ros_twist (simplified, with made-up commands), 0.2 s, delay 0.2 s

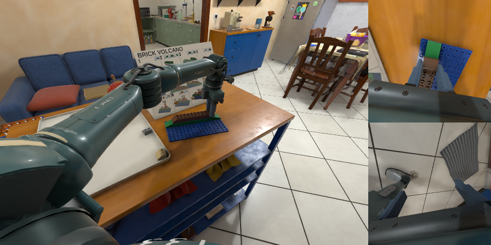R 6 -339 481, -43 0 -90, -69 -64 33, 110. L 644 223 908, 1 1 -100, -71 -71 -1, 31. Base. Head 30 39. Camera 104 43 1293, 67 39 -63, 50 -86 0

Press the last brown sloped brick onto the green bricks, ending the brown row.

right_twist: {linear: {x: 0.000, y: 0.000, z: 0.000}, angular: {x: 0.00, y: 0.00, z: 0.00}}
right_gripper: {position: 0.110}
left_twist: {linear: {x: 0.000, y: 0.000, z: -0.038}, angular: {x: 0.00, y: 0.00, z: 0.00}}
left_gripper: {position: 0.024}
cmd_vel: {linear: {x: 0.000, y: 0.000}, angular: {z: 0.00}}
head: {pan: 0.00, tilt: 0.00}
